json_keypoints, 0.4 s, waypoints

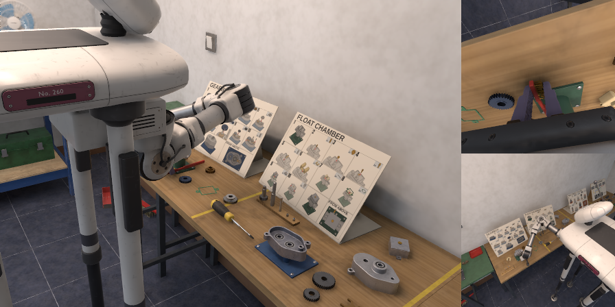R 504 373 18, 37 -1 -93, 3 100 0, 20. Base. Camera -163 -848 753, 56 71 -43, 80 -60 6
{"arm": {"points": [459.2, 374.1, 129.0, 503.5, 352.7, 17.8, 504.8, 392.3, 17.7]}, "base": [0.0, 0.0, 0.000]}

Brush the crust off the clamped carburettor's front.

{"arm": {"points": [452.8, 375.8, 130.7, 498.0, 356.7, 19.9, 499.1, 390.5, 19.6]}, "base": [-0.2, 0.3, 0.000]}
